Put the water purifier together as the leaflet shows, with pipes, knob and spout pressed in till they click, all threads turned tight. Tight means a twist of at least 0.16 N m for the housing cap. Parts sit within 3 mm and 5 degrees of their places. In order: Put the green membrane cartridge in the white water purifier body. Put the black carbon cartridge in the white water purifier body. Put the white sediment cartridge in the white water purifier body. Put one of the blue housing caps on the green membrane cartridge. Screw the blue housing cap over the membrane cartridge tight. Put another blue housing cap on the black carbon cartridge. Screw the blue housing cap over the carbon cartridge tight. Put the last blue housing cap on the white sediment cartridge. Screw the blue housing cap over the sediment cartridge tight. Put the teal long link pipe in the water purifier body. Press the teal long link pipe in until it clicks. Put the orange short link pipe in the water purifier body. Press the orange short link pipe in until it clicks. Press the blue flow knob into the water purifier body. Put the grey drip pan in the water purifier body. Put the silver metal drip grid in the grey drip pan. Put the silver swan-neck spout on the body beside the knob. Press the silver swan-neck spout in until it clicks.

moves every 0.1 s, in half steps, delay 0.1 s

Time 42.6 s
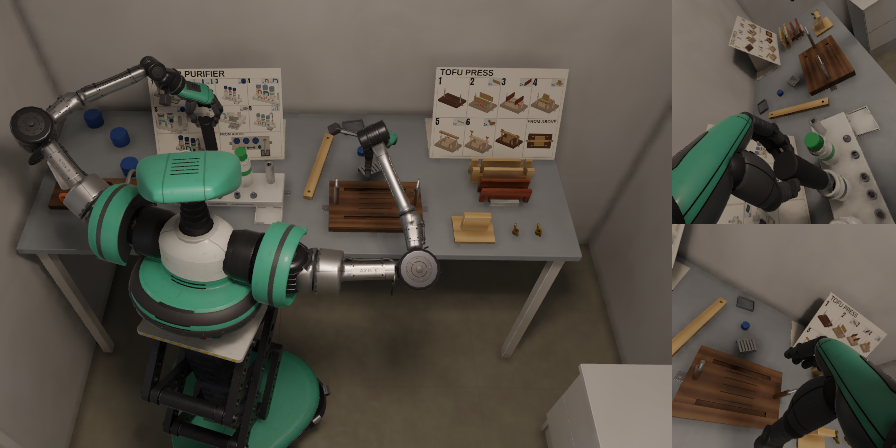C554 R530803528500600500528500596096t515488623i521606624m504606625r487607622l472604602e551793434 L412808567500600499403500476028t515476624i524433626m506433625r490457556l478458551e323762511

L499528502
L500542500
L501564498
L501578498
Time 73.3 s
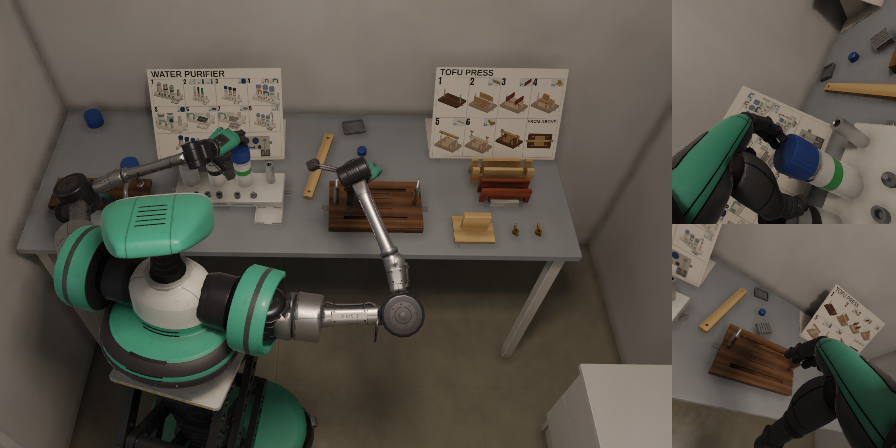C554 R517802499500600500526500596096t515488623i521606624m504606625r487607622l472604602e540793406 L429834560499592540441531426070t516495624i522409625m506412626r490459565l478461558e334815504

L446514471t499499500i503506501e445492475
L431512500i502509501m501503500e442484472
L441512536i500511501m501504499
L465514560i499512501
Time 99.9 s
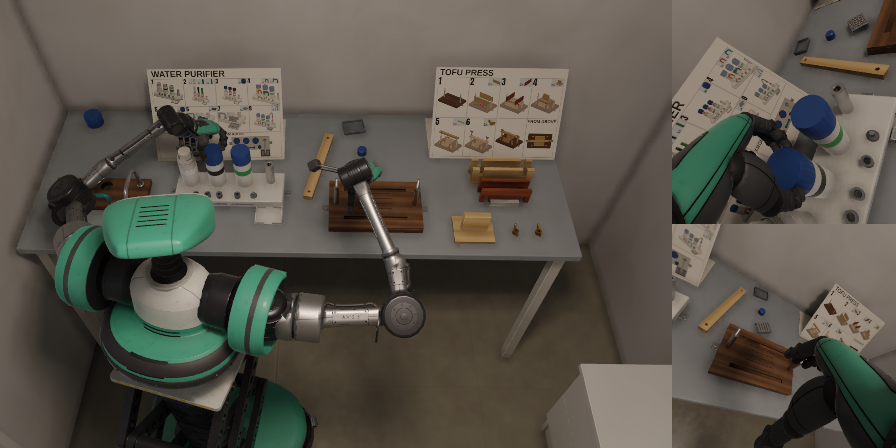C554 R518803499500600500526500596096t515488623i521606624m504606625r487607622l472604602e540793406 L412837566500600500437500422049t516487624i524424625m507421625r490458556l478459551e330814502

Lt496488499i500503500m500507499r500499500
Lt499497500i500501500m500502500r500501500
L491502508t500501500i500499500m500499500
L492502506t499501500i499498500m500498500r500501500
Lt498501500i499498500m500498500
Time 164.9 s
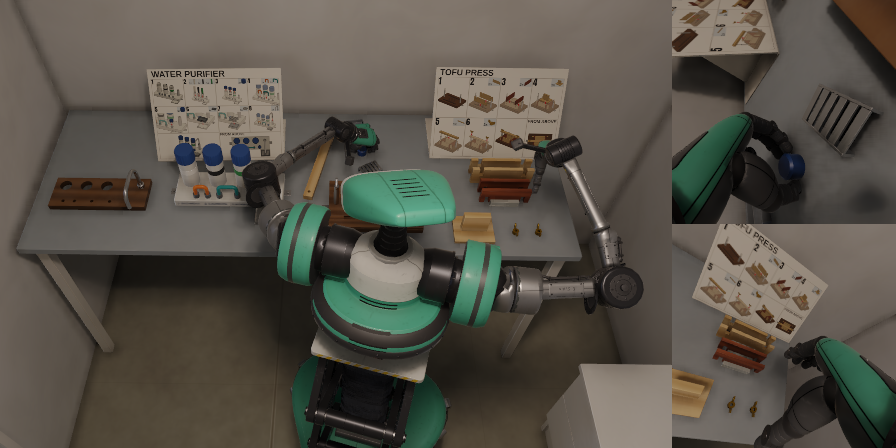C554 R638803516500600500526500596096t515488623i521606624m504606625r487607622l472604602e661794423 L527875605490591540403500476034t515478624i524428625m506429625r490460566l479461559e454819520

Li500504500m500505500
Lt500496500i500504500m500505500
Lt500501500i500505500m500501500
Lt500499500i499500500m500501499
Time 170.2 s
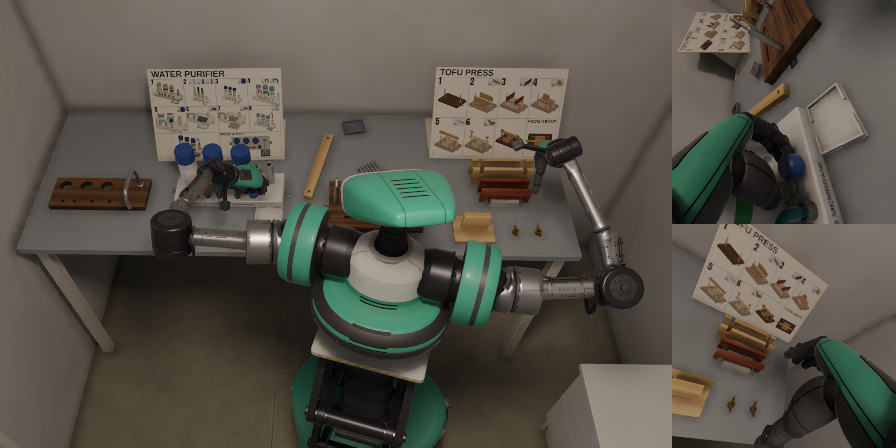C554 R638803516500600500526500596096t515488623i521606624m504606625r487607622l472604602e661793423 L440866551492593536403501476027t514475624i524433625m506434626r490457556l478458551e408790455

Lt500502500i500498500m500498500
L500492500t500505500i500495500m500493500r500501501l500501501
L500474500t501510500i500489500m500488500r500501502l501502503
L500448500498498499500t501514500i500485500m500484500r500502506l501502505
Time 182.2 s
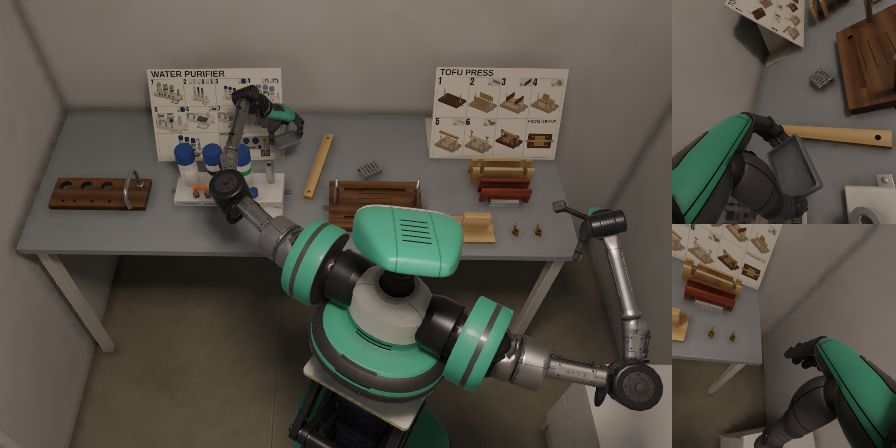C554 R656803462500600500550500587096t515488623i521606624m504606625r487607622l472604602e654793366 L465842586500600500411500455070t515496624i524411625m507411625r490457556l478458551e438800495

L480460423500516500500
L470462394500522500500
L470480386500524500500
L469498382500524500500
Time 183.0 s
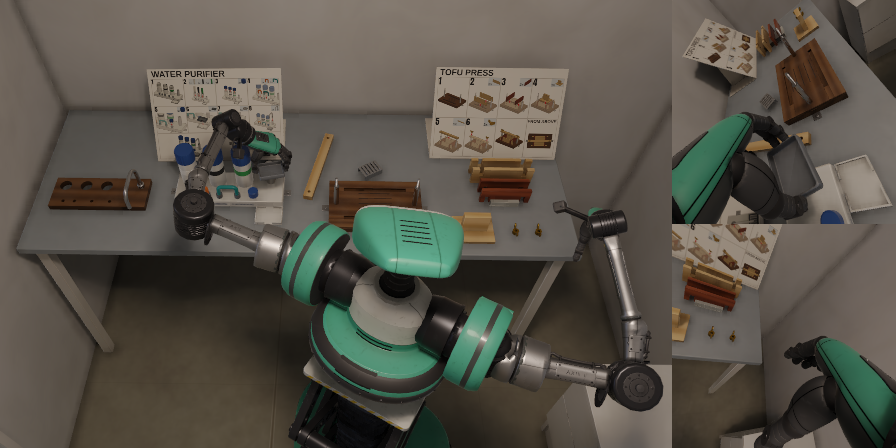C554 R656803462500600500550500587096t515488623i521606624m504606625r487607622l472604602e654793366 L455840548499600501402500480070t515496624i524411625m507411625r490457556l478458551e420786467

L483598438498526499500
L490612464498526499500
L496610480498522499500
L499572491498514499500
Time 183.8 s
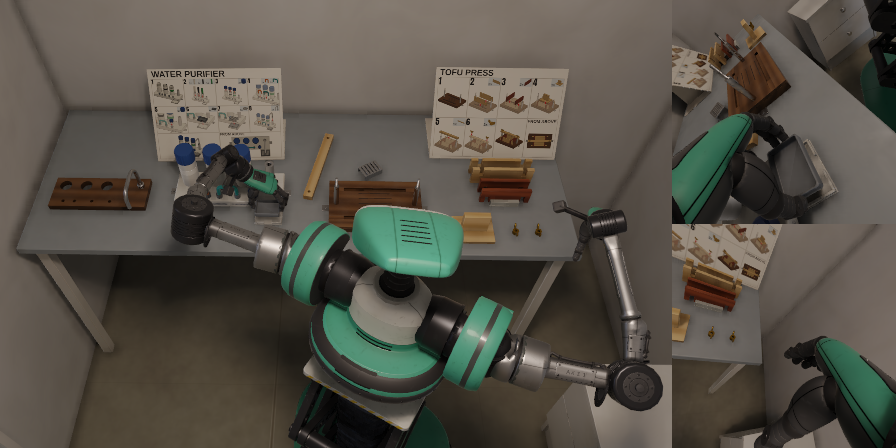C554 R656803462500600500550500587096t515488623i521606624m504606625r487607622l472604602e654793366 L452866537500600500400500502070t515496624i524411625m507411625r490457556l478458551e419788465

hold
L498514501491498508500
L498526501485498514500
L499530502488500513500
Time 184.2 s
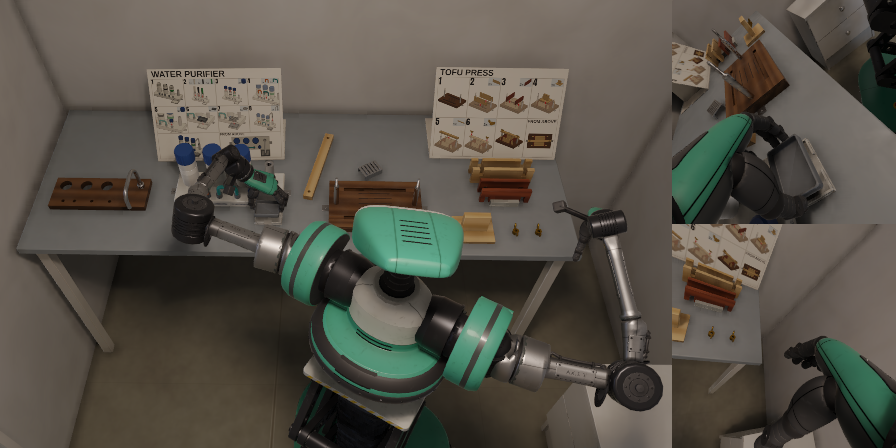C554 R656803462500600500550500587096t515488623i521606624m504606625r487607622l472604602e654793366 L452868536497600496400497501070t515496624i524411625m507411625r490457556l478458551e420788466

L501522504
L506512506
L512504510
L508504507508498494500
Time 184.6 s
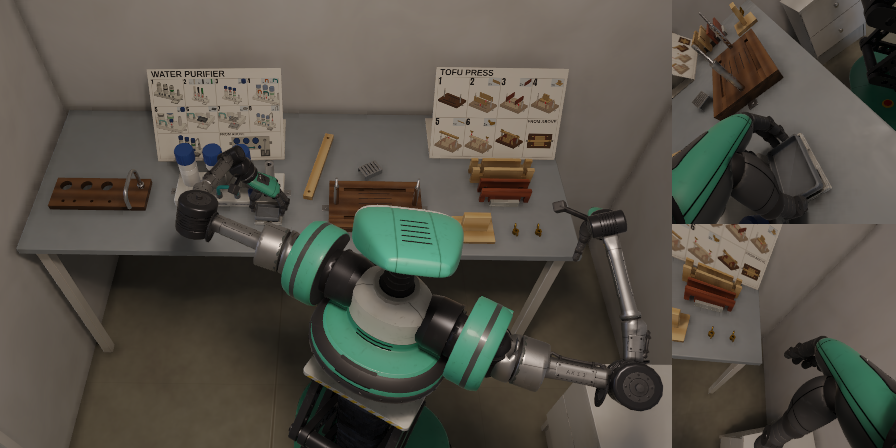C554 R656803462500600500550500587096t515488623i521606624m504606625r487607622l472604602e654794366 L452872537493599493400493502070t515496624i524411625m507411625r490457556l478458551e421790470

L500508500514498488500
L495506496514500488500i500506500m499506499
L494504494509500492500
L495502496505500497500
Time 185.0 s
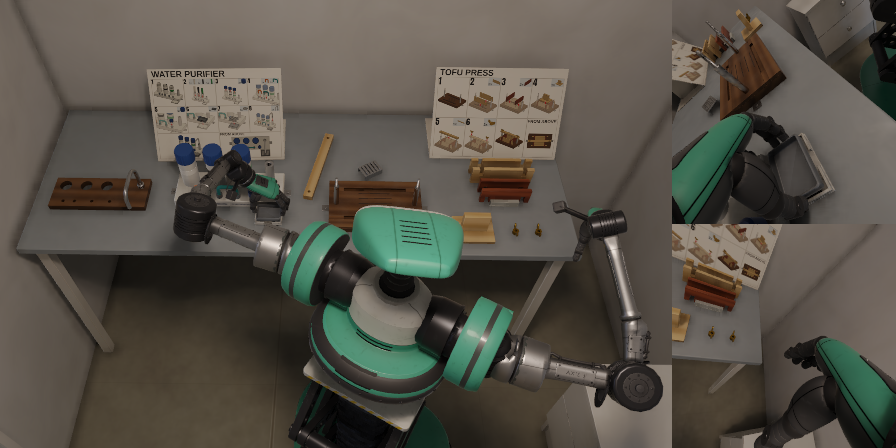C554 R656803462500600500550500587096t515488623i521606624m504606625r487607622l472604602e654794366 L452873537499600500400499501070t515496624i524411625m507411625r490457556l478458551e420789468

hold
hold
hold
hold
L499500498
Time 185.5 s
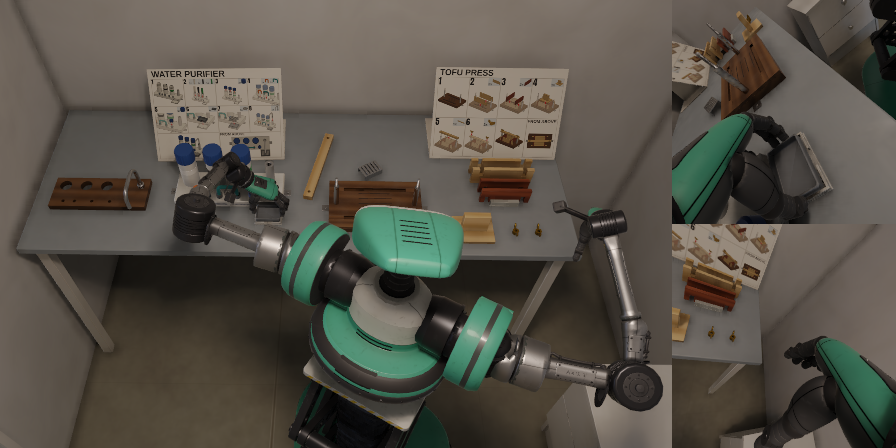C554 R656803462500600500550500587096t515488623i521606624m504606625r487607622l472604602e654794366 L452873537500600501400500501070t515496624i524411625m506411625r490457556l478458551e420789467

hold
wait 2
Lt500492500i500503500m500504500
Lt501500500i500501500m500501500
Lt500501500i500499500m500499500
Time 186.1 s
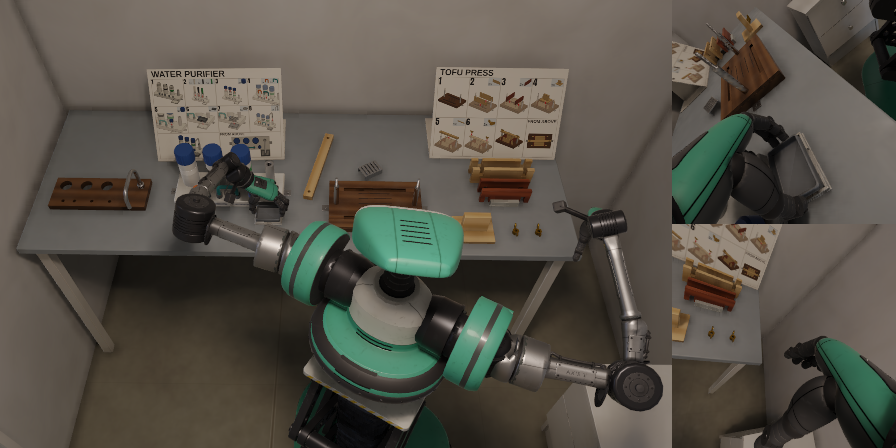C554 R656803462500600500550500587096t515488623i521606624m504606625r487607622l472604602e654794366 L452873537500600501400500501071t515496624i524411625m506411625r490457556l478458551e420789467

Lt500502500i500498500m500498500
Lt500502500i500498500m500498500
L500494500t500502500i500497500m500497500
L502472501500496500500t500505500i500494500m500494500r500502504l500501503
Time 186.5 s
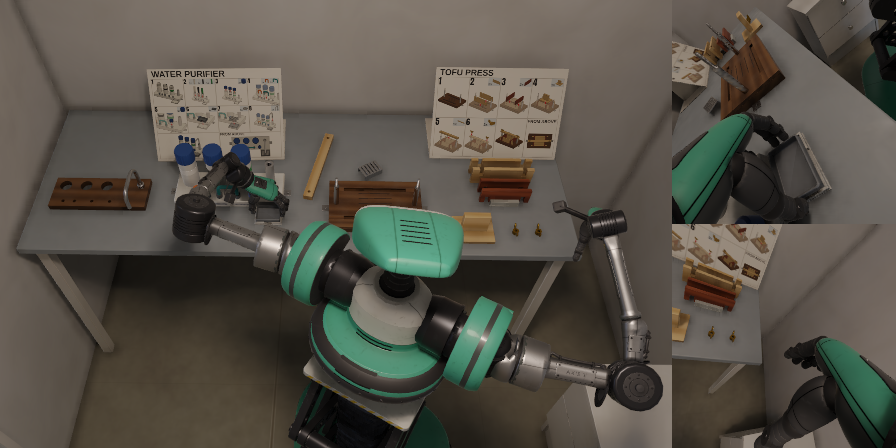C554 R656803462500600500550500587096t515488623i521606624m504606625r487607622l472604602e654794366 L452873537500600501400500501075t515499624i524409625m506409625r490457556l478458551e420789467

L509448505500490500500t500504500m500495500r500501504
L539436522500472500500r500502507l501502506
L575438542498452499500i499500500l500501503
L602450556498434499500r500500504l500500503
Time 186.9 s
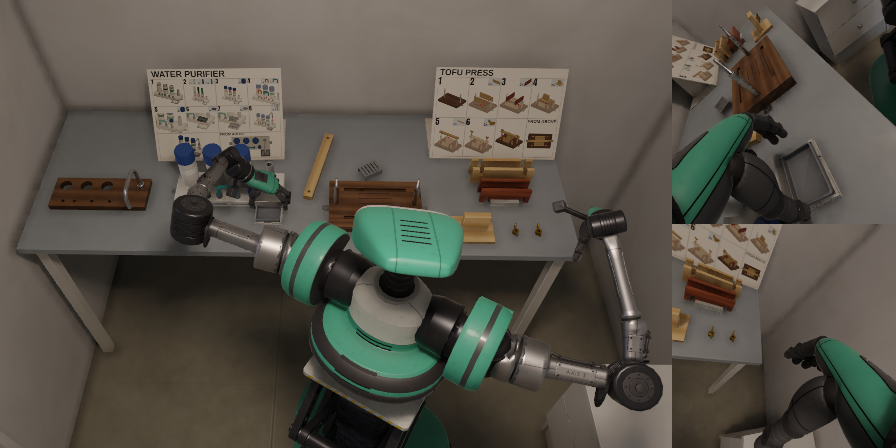C554 R656803462500600500550500587096t515488623i521606624m504606625r487607622l472604602e654793366 L454865539499600501400500492085t515503624i524403625m506403625r490459560l478460554e419787464

L608460563499424502500r500500502l500500502
L608468563502426501500r500500502
L605472559502434501500
L604476557502440501500r500500502l501500501
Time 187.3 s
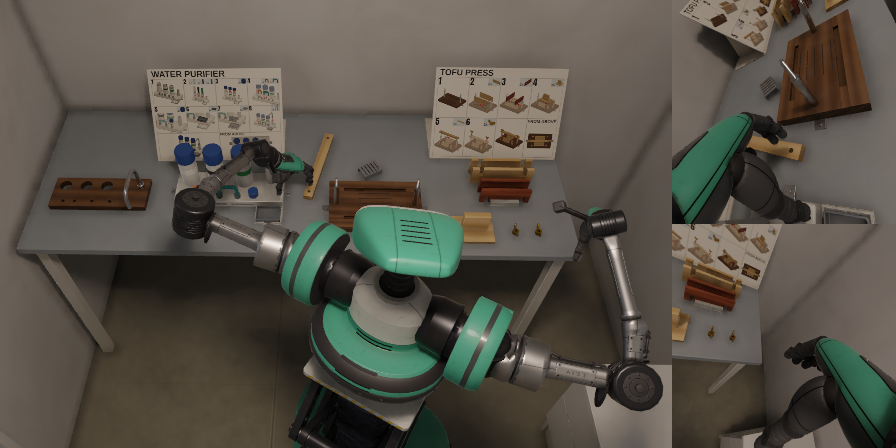C554 R656803462500600500550500587096t515488623i521606624m504606625r487607622l472604602e654794366 L475856550499600500415499447085t515504624i523403625m506403625r490459564l478460558e421784467

L603478559502440501500
L605476561502440501500
L607472566502436499500l500501501
L612472570504430499500
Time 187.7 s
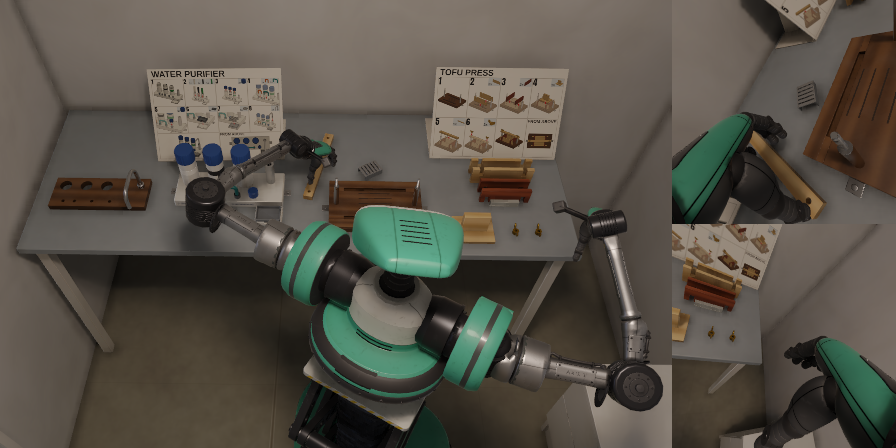C554 R656803462500600500550500587096t515488623i521606624m504606625r487607622l472604602e654793366 L496851562499600499442499418085t515504624i523403625m506403625r490459566l479460559e426791481

L616476571504426501500
L615490569501420502500
L612508564499414502500e668572593
L599540551501412502500e667548570
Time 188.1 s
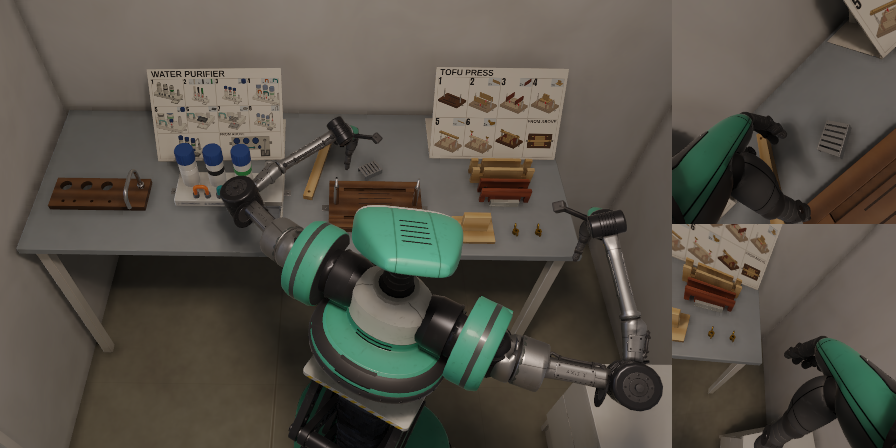C554 R656803462500600500550500587096t515488623i521606624m504606625r487607622l472604602e654794366 L518847575500600499488499401085t515504624i523403625m506403625r490459566l479461560e447813501

L576578538503414503500
L548590521503430505500
L520560508501462504500
L506520502501488502500
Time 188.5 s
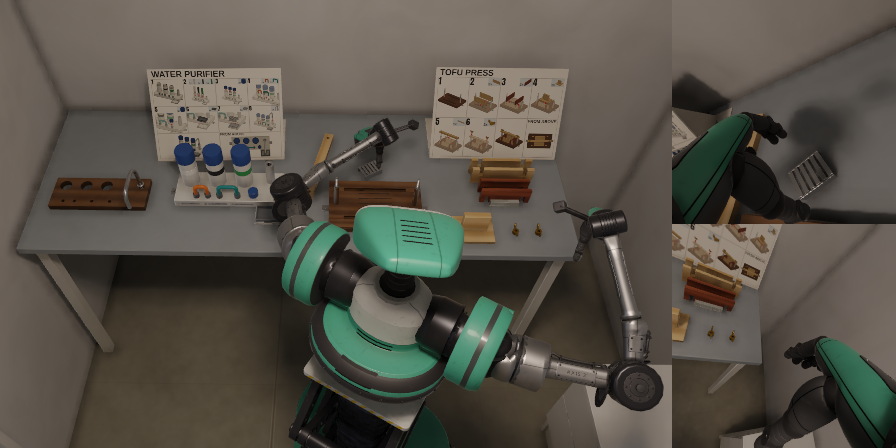C554 R656803462500600500550500587096t515488623i521606624m504606625r487607622l472604602e654793366 L534859584500600500543500410085t515503624i523403625m506403625r490459566l479461560e476822511

hold
hold
L492522498500500500500t500497500i500503500m500502500
L486542498t500491500i500509500m500508500
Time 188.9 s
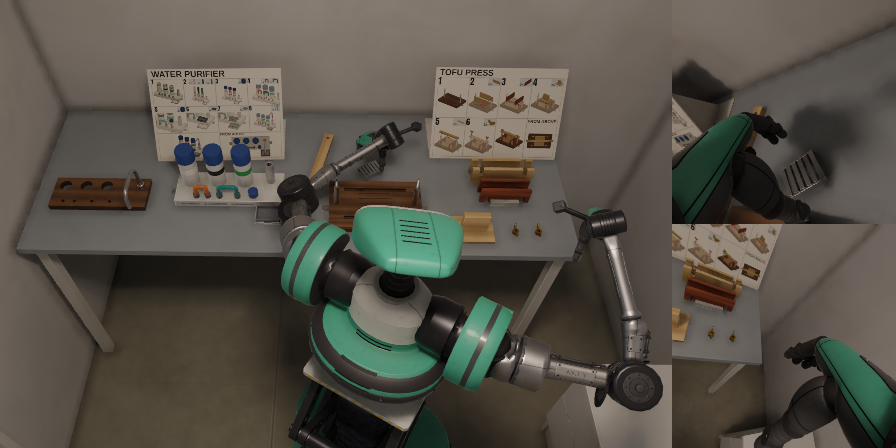C554 R656803462500600500550500587096t515488623i521606624m504606625r487607622l472604602e654793366 L535861584499600500548501412085t515503624i523403625m506403625r490459566l479461560e479823511

L486552498t500487500i500513500m500512500
L492544500t500489500i500506500m500511500
L498536499t500495500i500505500m500505500
L501528498500498500500m500501500
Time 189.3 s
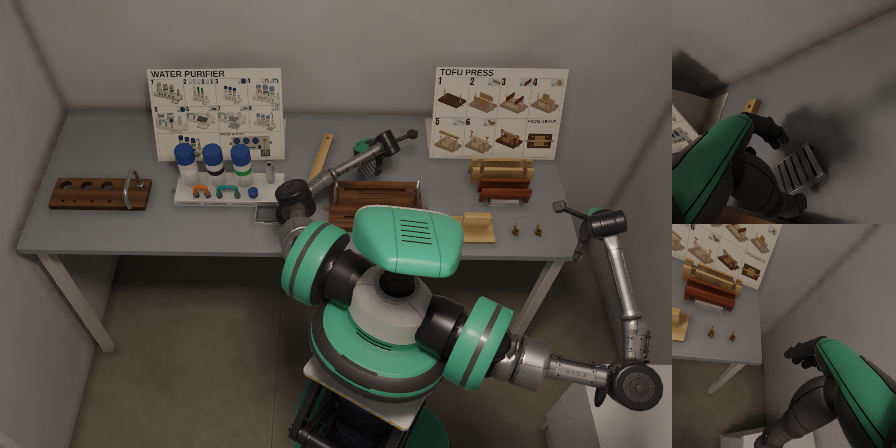C554 R656803462500600500550500587096t515488623i521606624m504606625r487607622l472604602e654793366 L533870584500600500548500412063t515492624i523415625m506414625r490459566l479461560e477826509

L500516500t500494500i500506500m500502500r500500498l500500499
L500506500t500499500i500501500m500501500r500501500l501500500
Lt500494500i500503500m500504499r500500499l500500499
Lt500502500i500499500m500501500r500500501l500500501
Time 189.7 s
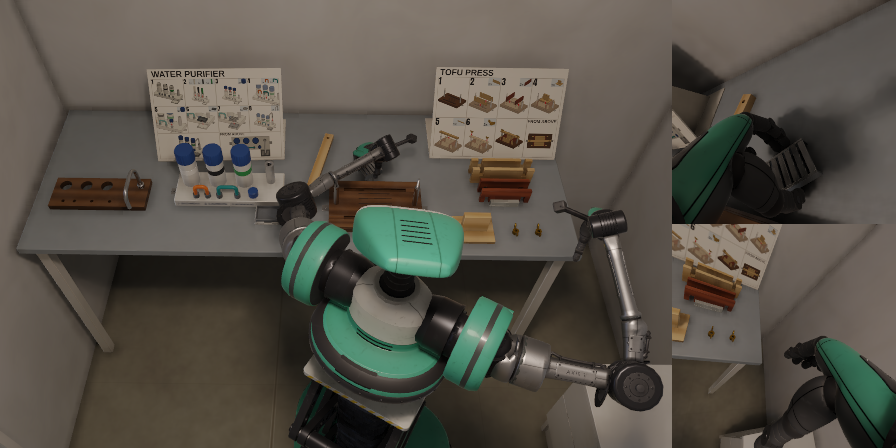C554 R656803462500600500550500587096t515488623i521606624m504606625r487607622l472604602e654793366 L533874584500600500549500413055t515487624i523419625m506417625r490460565l479461559e478827509

hold
L500498500
L500496500501500498500
hold
hold
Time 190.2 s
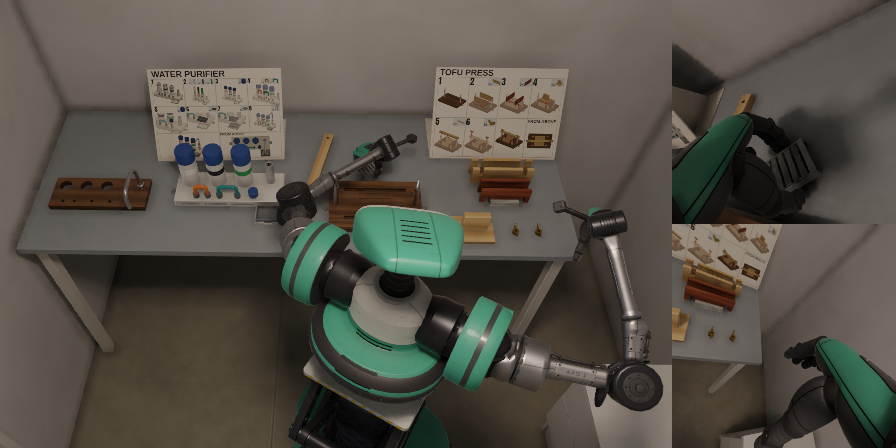C554 R656803462500600500550500587096t515488623i521606624m504606625r487607622l472604602e654793366 L533874584500600500549500413056t515489624i523418625m506418625r490460566l478461560e478827509

hold
Lt500495500i500505500m500505500
hold
Lt500495500i500505500m500505500
Lt500496500i500505500m500505500
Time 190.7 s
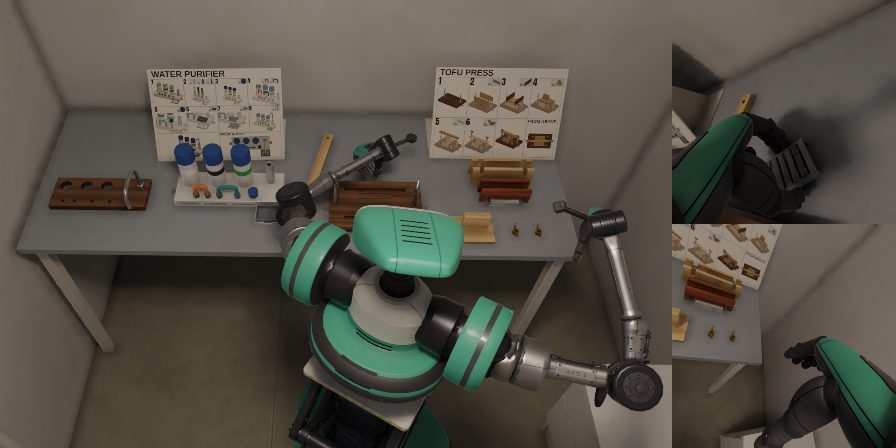C554 R656803462500600500550500587096t515488623i521606624m504606625r487607622l472604602e654793366 L533874584500600500549500413050t515486624i523421625m506421625r490460566l478461560e477827509

Lt500496500i500505500m500505500
Lt500501500i500505500m500505500
Lt500496500i500501500m500501500r500500499l501500499
Lt501490499i500502500m500502499r500500497l501500498
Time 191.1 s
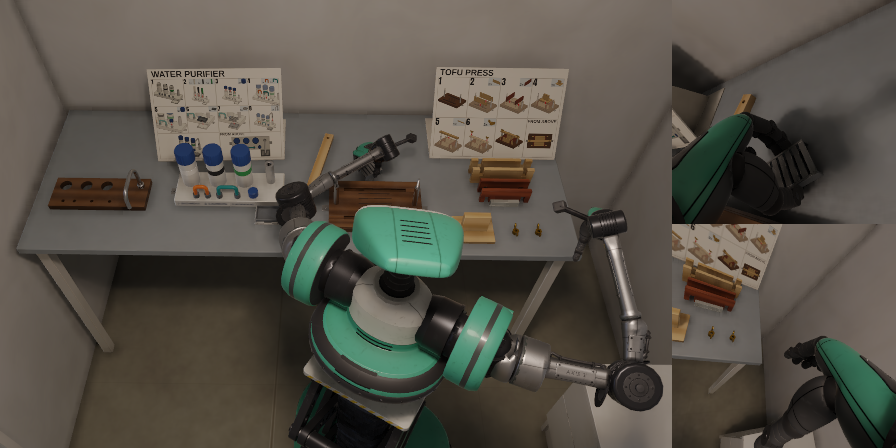C554 R656803462500600500550500587096t515488623i521606624m504606625r487607622l472604602e654793366 L533874584500600500549500413044t515485625i524425625m506425626r490460566l478461560e477827509

Lt501484497i500503499m500504498l501500497
Lt501486498r500500497
L500492500t501486498i499508499m500508498r500500497l501500497
L498476499500502500500t500488498r500500497
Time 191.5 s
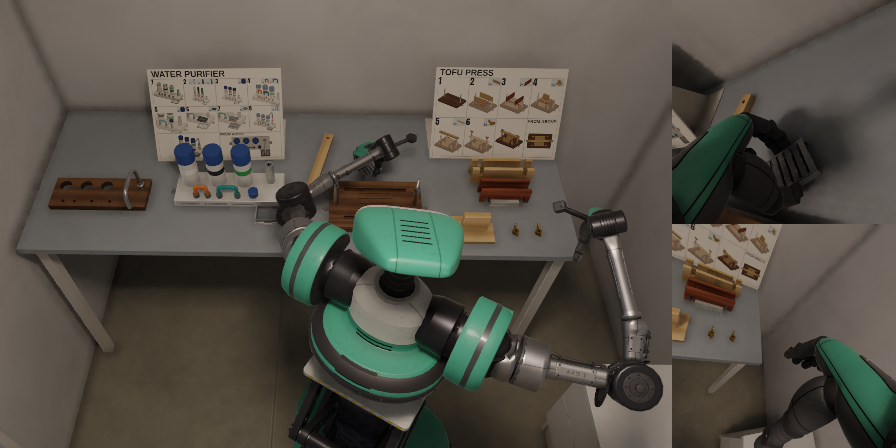C554 R656803462500600500550500587096t515488623i521606624m504606625r487607622l472604602e654793366 L533874584500600500549500413043t515482624i524424625m507424625r490460563l479461557e477827509

L501448490500504500500r500500497l500500498
L504418472500508500500t501487498r500500497l500500498e477472508
L511400449500512500500
L513402431500516500500t501486498r500499497l500499498
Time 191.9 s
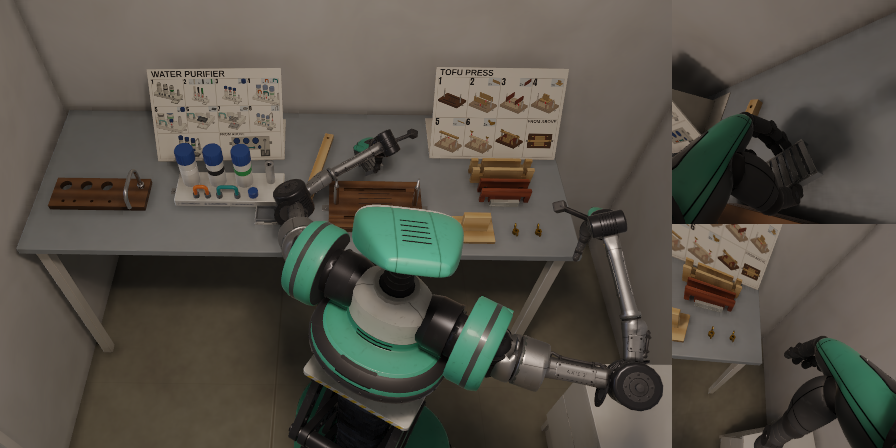C554 R656803462500600500550500587096t515488623i521606624m504606625r487607622l472604602e654793366 L534865582500600500546500411042t515483624i523425626m507425625r490460560l479461554e475824509

L516412419498518499500
L517420411498516501500
L518424407498516501500r499499499l500499499
L519428403498514501500e493478504
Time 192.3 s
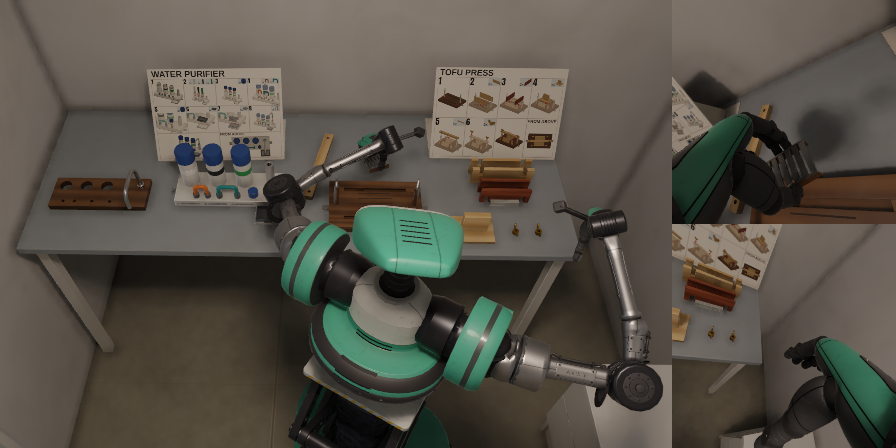C554 R656803462500600500550500587096t515488623i521606624m504606625r487607622l472604602e654793366 L536847566501600501536500407042t515483624i523425626m507425625r491459557l479460552e469820510

L522428402498514499500e493460510
L522428402500516500500r500499499l500499499e487428515
L516444421499512502500e490428514
L507468458e496454507
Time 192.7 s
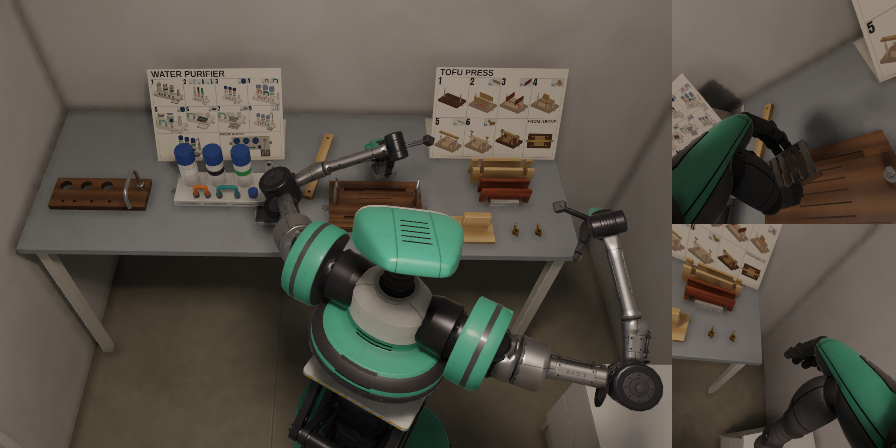C554 R656803462500600500550500587096t515488623i521606624m504606625r487607622l472604602e654794366 L540833547501600501527501404042t515483624i523425626m507425625r490458557l478459552e467813511

hold
hold
hold
hold
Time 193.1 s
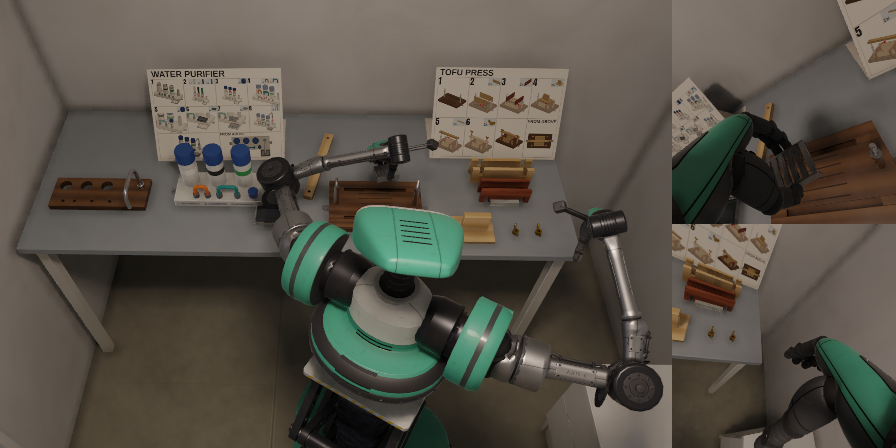C554 R656803462500600500550500587096t515488623i521606624m504606625r487607622l472604602e654793366 L541829542500600500525500403042t515483624i523426626m507425625r490458556l478458551e466807512

B498503500
B496507500
B493513500
B490518500
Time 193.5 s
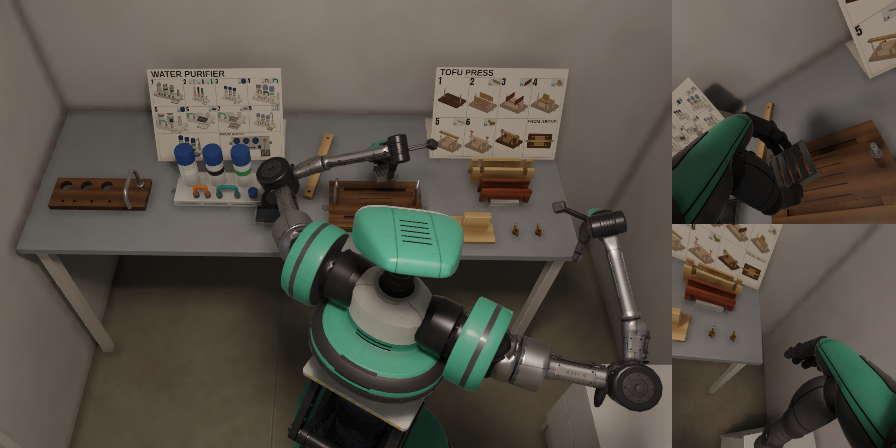C554 R655803462500600500550500587096t515488623i521606624m504606625r487607622l472604602e653793366 L541829542500600500525500403042t515483624i523426626m507425625r490458556l478458551e465807512

B486524500
B483529501
B480534501
B478538500
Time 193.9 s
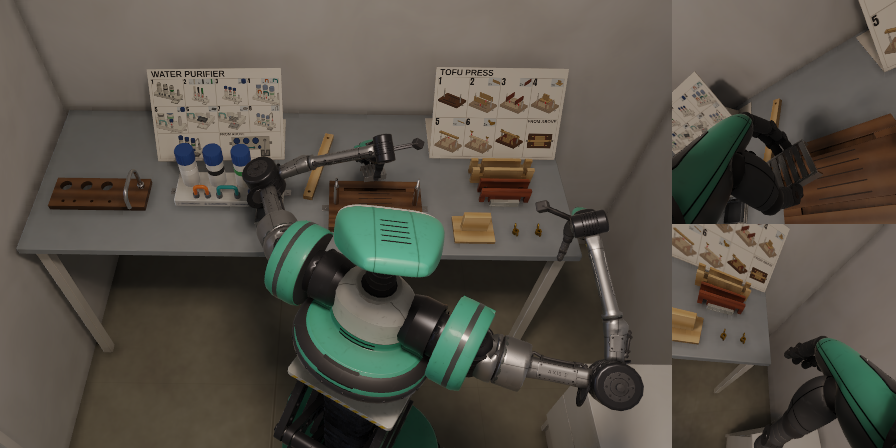C554 R645803463500600500550500587096t515488623i521606624m504606625r487607622l472604602e643793366 L530829542500600500525500403042t515483624i523426626m507425625r490458556l478458551e455807512

B476542500
L498500499 B474545501
L498500499 B473548501
B471551500
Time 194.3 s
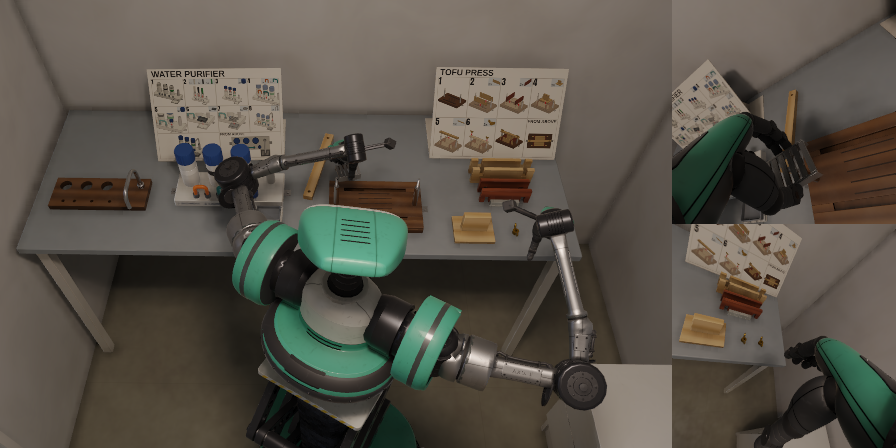C554 R626803463500600500550500587096t515488623i521606624m504606625r487607622l472604602e624793367 L511829542500600500525500403042t515483624i523426626m507425625r490458556l478458551e436807512

B470552500
B469553501
B470553501
B470553501
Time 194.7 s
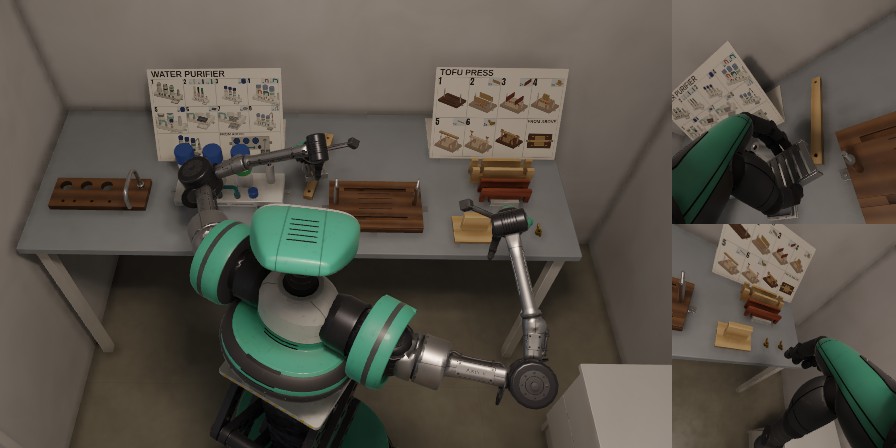C554 R602803463500600500550500587096t515488623i521606624m504606625r487607622l472604602e600793367 L486829542500600500525500403042t515483624i523426626m507425625r490458556l478458551e412807512

B470552500
B471551501
B472549500
B474546501
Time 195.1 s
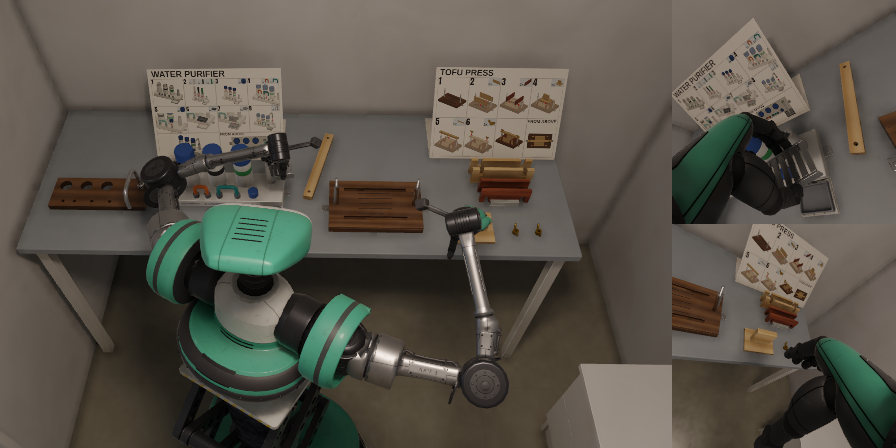C554 R577803464500600500549500587096t515488623i521606624m504606625r487607622l472604602e576793367 L462829543500600500525500403042t515483624i523426626m507425625r490458556l478458551e388807513

B476542500
B478538501
B480534500
B483530500
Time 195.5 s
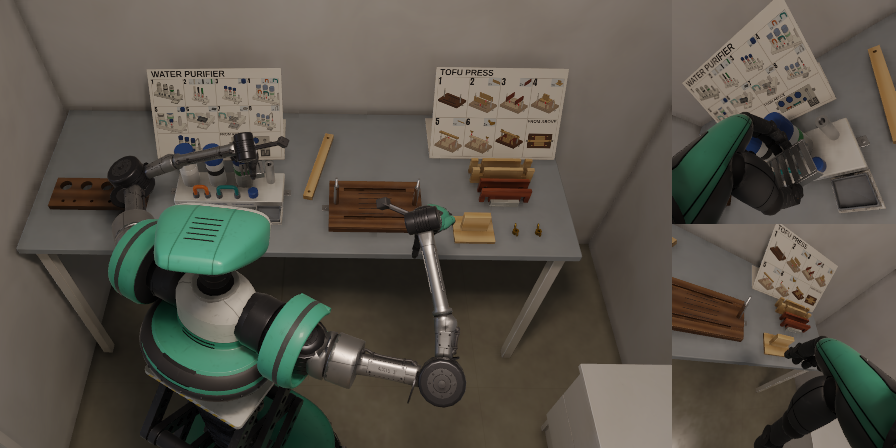C554 R557802464500600500549500587096t515488623i521606624m504606625r487607622l472604602e556793368 L442829543500600500525500403042t515483624i523426626m507425625r490458556l478458551e368807513

B486525500
B489520501
B492514501
B495508500
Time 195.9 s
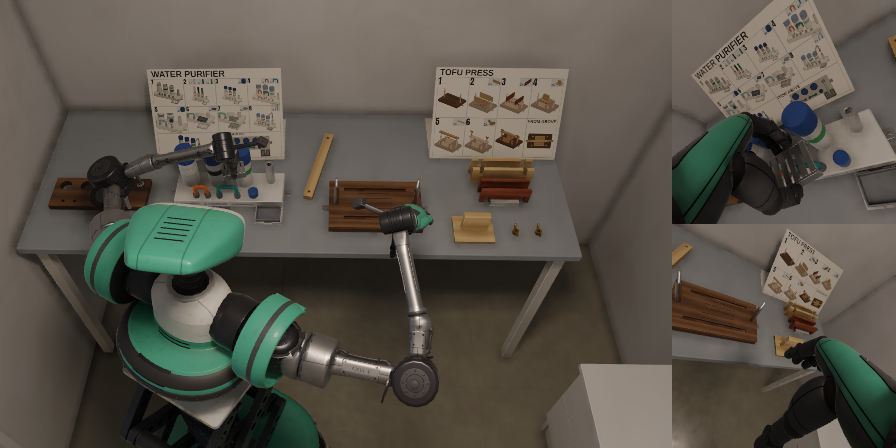C554 R545802464500600500549500587096t515488623i521606624m504606625r487607622l472604602e544793368 L429829543500600500526500403042t515483624i523426626m507425625r490458556l478458551e355807513

hold
hold
hold
hold
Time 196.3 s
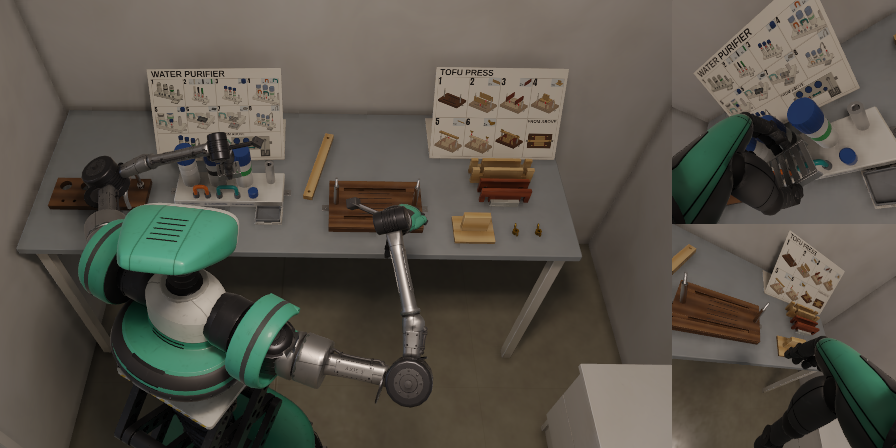C554 R543803464500600500549500587096t515488623i521606624m504606625r487607622l472604602e542793368 L427829543500600500526500403042t515483624i523426626m507425625r490458556l478458551e353807512

hold
hold
hold
hold
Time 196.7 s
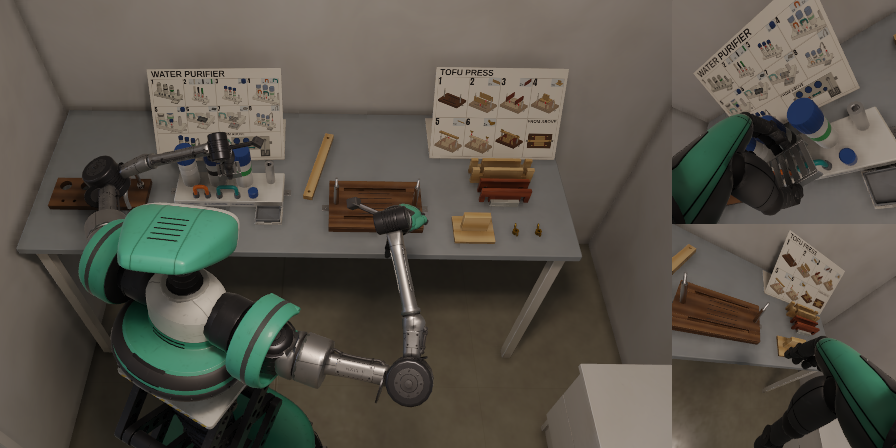C554 R543803464500600500549500587096t515488623i521606624m504606625r487607622l472604602e542793368 L427829543500600500526500403042t515483624i523426626m507425625r490458556l478458551e353807512

L536522492500508500500e519490508
L570544484500516500500e538484514
L588562479500520500500e550496515
L583568482500520500500e550514509
